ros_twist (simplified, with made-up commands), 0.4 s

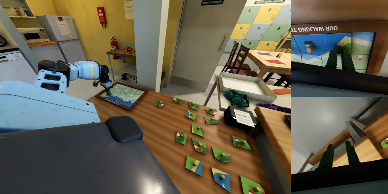R 385 -366 241, 0 0 -100, 0 100 0, 30. L 284 787 37, 0 0 -100, -21 98 0, 12. Base. Head 56 38. Camera 166 71 514, 45 65 -61, 83 -56 0

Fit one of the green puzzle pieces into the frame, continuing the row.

right_twist: {linear: {x: 0.000, y: 0.000, z: 0.000}, angular: {x: 0.00, y: 0.00, z: 0.00}}
right_gripper: {position: 0.030}
left_twist: {linear: {x: 0.000, y: 0.000, z: 0.004}, angular: {x: 0.00, y: -0.01, z: 0.00}}
left_gripper: {position: 0.031}
cmd_vel: {linear: {x: 0.000, y: 0.000}, angular: {z: 0.000}}
head: {pan: 0.00, tilt: 0.00}
